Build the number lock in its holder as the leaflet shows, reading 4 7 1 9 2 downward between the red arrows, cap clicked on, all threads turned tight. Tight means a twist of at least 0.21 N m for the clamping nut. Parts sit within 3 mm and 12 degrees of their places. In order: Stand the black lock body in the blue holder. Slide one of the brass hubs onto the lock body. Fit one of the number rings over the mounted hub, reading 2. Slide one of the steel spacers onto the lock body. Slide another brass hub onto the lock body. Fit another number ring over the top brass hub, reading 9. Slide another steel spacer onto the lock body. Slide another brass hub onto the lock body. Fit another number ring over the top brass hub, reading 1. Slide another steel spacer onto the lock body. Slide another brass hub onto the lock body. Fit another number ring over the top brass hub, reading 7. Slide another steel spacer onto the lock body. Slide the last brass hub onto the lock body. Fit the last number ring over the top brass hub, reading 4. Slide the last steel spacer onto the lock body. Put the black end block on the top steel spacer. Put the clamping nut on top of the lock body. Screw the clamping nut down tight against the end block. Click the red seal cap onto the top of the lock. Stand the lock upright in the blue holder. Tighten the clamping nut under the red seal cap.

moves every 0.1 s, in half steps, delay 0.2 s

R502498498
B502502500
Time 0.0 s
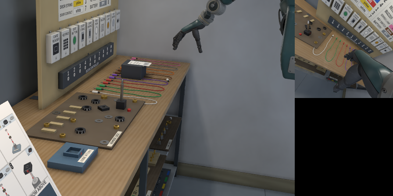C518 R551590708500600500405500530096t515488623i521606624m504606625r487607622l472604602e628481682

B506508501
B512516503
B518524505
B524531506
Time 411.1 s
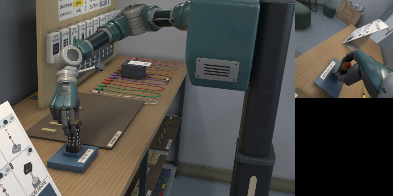C518 R455622537517599499494500400034t517521624i524571625m506570625r490542556l478542551e494547620

Rt499492500i500508500m500508500r500499504l500499503
hold
Rt499495500i500505500m500505500r500497504l501498505
Rt499499500r500499505l500499503
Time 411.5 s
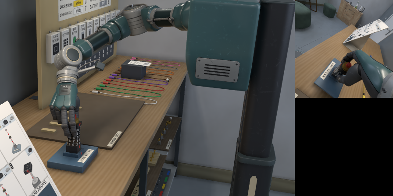C518 R455622537517599499494500400046t516516624i524577625m506577625r490542558l478541553e494547620

Rl500500503
Rr500501503l500500502
Rr500500502
Rr500500502
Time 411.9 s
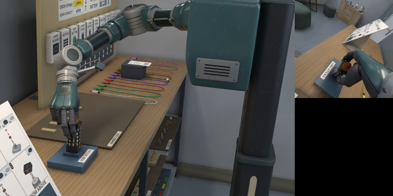C518 R455622537517599499494500400051t515513624i524580625m506580625r490540564l478540557e494547620

Rl501500501
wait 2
R504488498502500506500l500499501
R504476498502500512500
R506466498501500516500
R504466498501500518500
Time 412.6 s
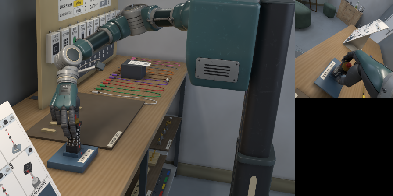C518 R455621537516599499494500400051t515513624i524580625m506580625r490540566l479540559e494546621

R504468498501500516500
R504472496502500514500
R504482496
R502492496500500504500
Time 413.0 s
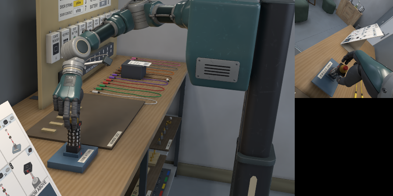C518 R455614537504600500494500400051t515513624i524580625m506580625r490540566l479539559e497542624

hold
hold
Rt500503500i500497500m500498500
Rt500509500i500492500m500492500
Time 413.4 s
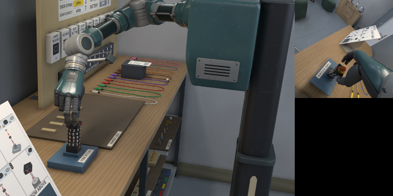C518 R454612537500600500494500400051t515513624i524580625m506580625r490540566l479539559e498540625

R502500498t500512500i500488500m500489500
Rt500511500i500488500m500489500
R502500498500502500500t500510500i500488500m500489500
Rt500509500i500495500m500496500
Rt500498500i500498500m500495500
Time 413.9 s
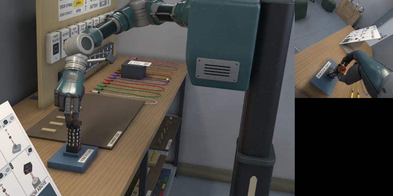C518 R455612537500600500494500400029t515524624i524568625m506569625r490540566l479539559e498540625

Rt501515495i498492497m500493497r500500499l500500499
Rt503530488i497484495m499486494r500500497l501500497
R502500498500502500500t504539482i497481492m499483491
R502498498500508500500i497481492r500500497l501501497
R502498498500514500500t504537483i497479492m500482492r500500497e502490502
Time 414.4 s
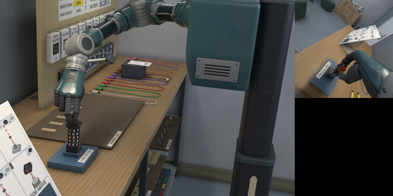C518 R455612537500600500493500400020t516528624i523563625m506563625r490540565l479539558e498540625

R502498496500520500500i497480492r500500497l500500498
R502498496500524500500t504535485i497481493m500483493r500500497l500500498
R502498496500524500500t504532487i496483494m500485493r500500497l500500498
R502498498500522500500t504529489i496485495m500486494l500501498
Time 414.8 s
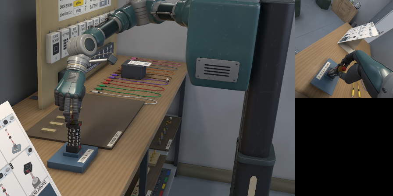C518 R455612537500600500484500401018t515529624i525562625m506563625r490540561l479540555e498538626

R502498498500514500500t505526490i497487495m499487494r500501498l500501498
Rt506524492i498488496m499488495r500501498
Rt506523492i498489496l500501499
Rt507522493m500489495r500501499l500501499
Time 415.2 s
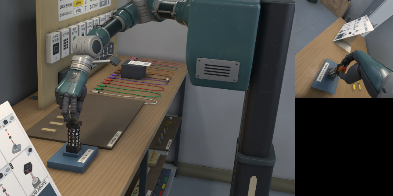C518 R455612537500600500469500405019t512529624i524562625m506564625r490540558l479541552e499537627

R500498496500502500500
R502498498500508500500r499501499
R502500498500514500500t507524492i498488496m500488495r499501499
R502500498500518500500t507526491r499502499
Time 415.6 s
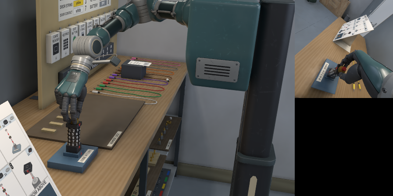C518 R454612537500600500467500406019t513528624i524561625m506564625r490542556l478542551e499537627

R502498498500518500500t507527490i497487495m499487494e502490502
R502498498500512500500t508527490r500501500
hold
Rt510527490
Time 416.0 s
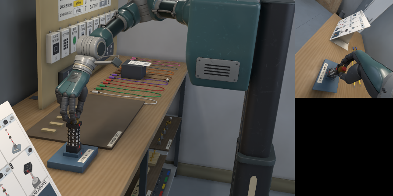C518 R454612537500600500458500409018t512529624i524561625m506564625r489543556l478542551e500536627

R502498498500502500500
hold
hold
R502500498500508500500
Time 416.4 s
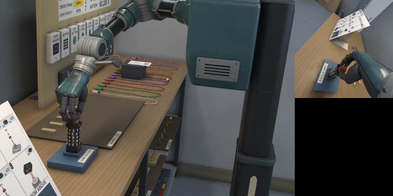C518 R455612537500600500457500410018t513529624i524561625m505564625r490543556l478542551e500535627

R502500498500516500500
R502500498500520500500
R502500498500520498500t510528489i497487495m500486493
hold
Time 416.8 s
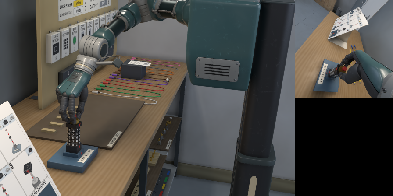C518 R454612537500600500451499413018t513529624i524561625m505564625r490543556l478542551e500536628

R500498498502506500500
Rt502526489i498488495m501486494
Rt495521491i499489496m501486494
Rt493509497i500493498m500493498
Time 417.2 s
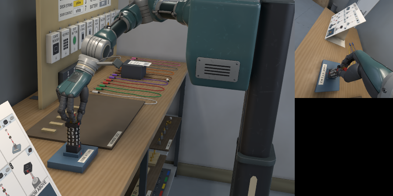C518 R454612537500600500444500417000t526544619i522554622m505559623r490543556l478542551e501537628

R504500498500502500500t493505498i500493498m500496499
R504502500500508500500t493503500i499492498m500496500
R504502500500516500500t493498502i499493499m500498501
R506502500500518498500t492495503i500495499m500500501
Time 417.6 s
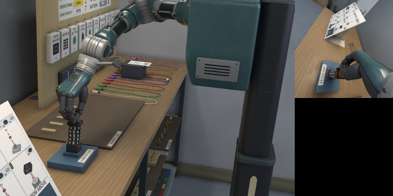C518 R454612537500600500443500418000t524549618i523556624m506554622r490543556l478542551e501537628

R506504500500516498500t492494503m500500501
R504504500502510500500t492492504i500496499m500500501
R504504502502504500500t492491504i500497499m500500501r500499501l500499501
Rr500499503l501499502
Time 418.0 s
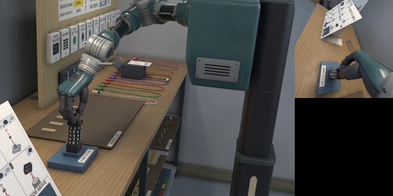C518 R454612536500600499434499425000t523546620i523556625m506556624r490543556l478542551e501540628

R502504502t493492503i500497499r500498504l501499503
Rt494492503r500499504l501499503
Rt494491502i500504500m500504500r500499503l500499503
R500504498i500503500r500499502l500499503
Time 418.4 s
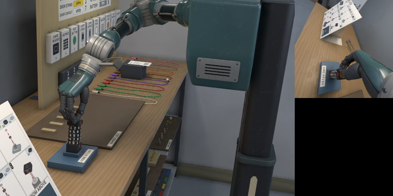C518 R455612536500600500433500426000t521543622i523555625m506556625r490542559l479541553e501540628

R498504494t495494501i500504500r500499502
R498502490m500502501r500500502l500500502e492496496
R498502490r500500502e490496492
R498502490t497496501i500501501m500501501r500500503l500500503
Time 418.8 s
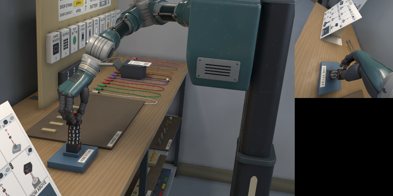C518 R454612536500600500433500426006t519538623i524558625m506559624r490540563l479539557e501540628

R498502490t497496501r500500502l500500502
R500502488500500500500t497496501i500501500r500500502
R500502488
R500502488t497498500
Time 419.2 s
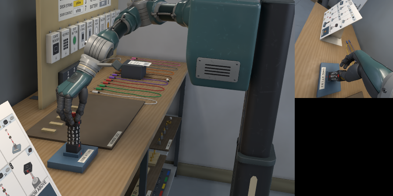C518 R454612534500600500433500426011t517534624i524560626m506560625r490540566l478539559e499540626

R500502492t498499500
R500502494
Rt499500500
Rt499500500
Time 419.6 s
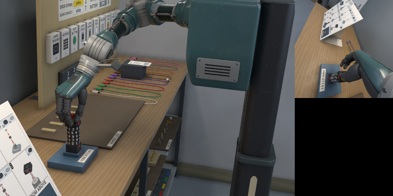C518 R453612532500600500433500426013t515533624i524560625m506560625r490540566l478539560e498541625

hold
Rt499500500
hold
hold
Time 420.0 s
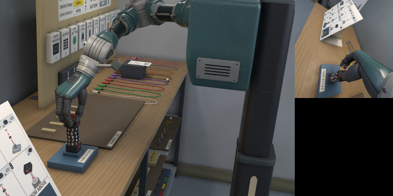C518 R453612532500600500433500426012t516533624i524560625m506560625r490540566l478539560e497541625

hold
hold
hold
hold
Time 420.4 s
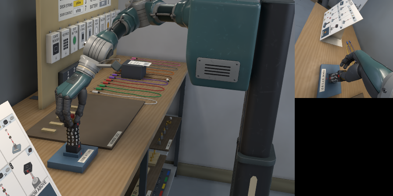C518 R453612532500600500433500426012t516534624i524560625m506560625r490540566l478539560e498541625

hold
R506500494
R510500490
R512496488
R512490488
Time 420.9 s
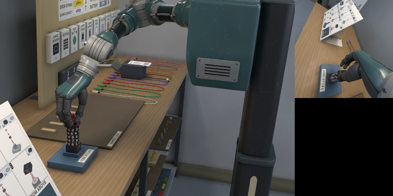C518 R454612532500600500433500426012t516533624i524560625m506560625r490540566l478540560e498541625

R508474492
R504460496500498500500
R500456502500486500500
R500462508500474500500
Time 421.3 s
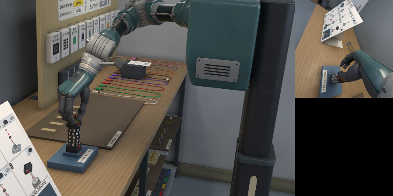C518 R455608530500600500433500426012t515533624i524560625m506560625r490540566l478540560e497540625

R498470514500468500500
R495476516500464502500
R495480516500462502500
R497482516500462502500
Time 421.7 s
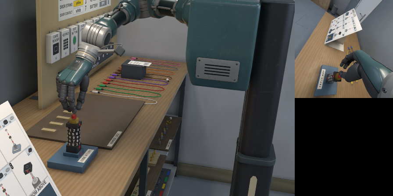C518 R455601533500600500451500413012t515533624i524560625m506560625r490540566l478540560e499531627

R498484514500464500500
R498488512502470500500
R500492504502482500500e498498498
Re498494498
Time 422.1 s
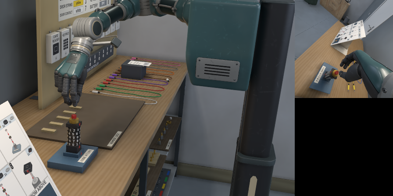C518 R454598536500600499473500404012t515533624i524560625m506560625r490540566l478540560e501531628

R502500498500498500500
R502500498
hold
hold
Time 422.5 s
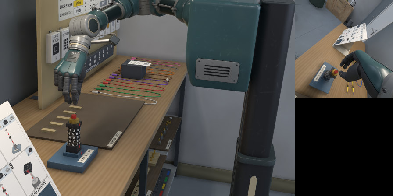C518 R454597537500600500478500402012t515533624i524560625m506560625r490540566l478540560e500530628

Rt500495501i500507502m500497497
Rt500482502i498521503m499487485
Rt500466501i495534501m499482467
Rt500462498i492535497m500490460
Rt500472496i494523495m501498469
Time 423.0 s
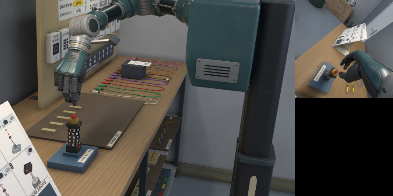C518 R454597537500600500478500402020t515527626i523570628m505554620r490540566l478540560e500530628

Rm501501484
Rm501500493
hold
Rt501500500m500500499
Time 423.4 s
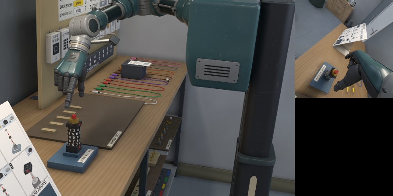C518 R454597537500600500478500402070t514489623i516604624m506544577r490540566l478540560e500530628

Rt500509502i499490502
R502506498500498500500t500515502i499484501
R500510498500496500500t500515499i499484495
R500512496500494500500t500511495i500488489
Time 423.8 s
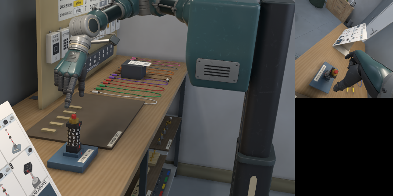C518 R454597537500600500478500402064t515493624i515599625m506544574r490540566l478540560e500530628

R500510496t500509489i501489484
R502510498500496502500t501511484i502489488
R502510498500494502500t501510487i501490494
R502512498502494500500t501511493i500497499
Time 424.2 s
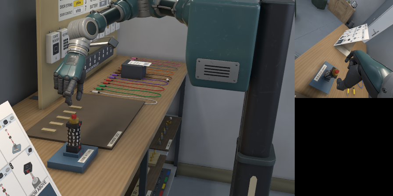C518 R454600537500600500481500402036t515510617i516579611m506544574r490540566l478540560e500532627

R500512496502496500500t500503498i500497500
R500512496500496500500t500504499i500498500
R502510498500494500500
R502510498500494500500t500499500
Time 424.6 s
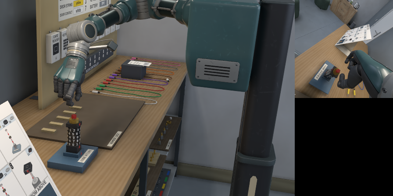C518 R454602537500600500485500401023t516520607i517572608m506544574r490540566l478540560e499534627

R500510496500496500500t501502499i501495498m500500498r500500498l501500499
R500512496500496500500t500501500i500499500m500499500r500500499l501500500
R502512498500494500500t500502500i500498500m500499500
R502510498i499502501m500500501r500500501
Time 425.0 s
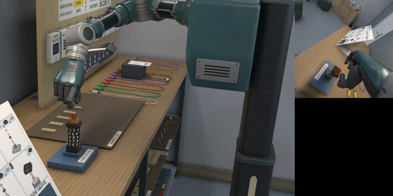C518 R454605537500600500489500401019t517522606i517568607m506544573r490540565l479540559e499536626

R502510498500496500500i500502500
R500510498502496502500
R500512498
R502512498500498500500e498502498
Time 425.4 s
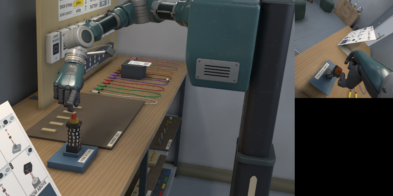C518 R454607537500600499492499400018t516523606i517570608m506543574r490540566l479539560e498537626

R504512498
R502510496
R502510496
R500510498
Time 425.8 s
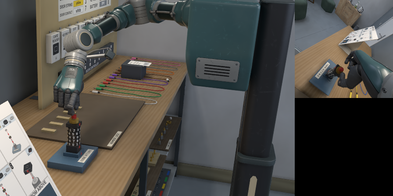C518 R454610537500600500494500400019t516523606i517571607m506543574r490540566l479539560e498538625

R502512498
R502512498
R502512498
R502514498
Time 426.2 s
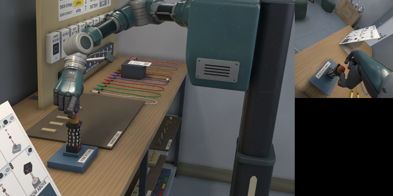C518 R454612537500600500494500400019t516523606i517571607m506543574r490540566l479539560e497539625

R502514496
hold
hold
hold
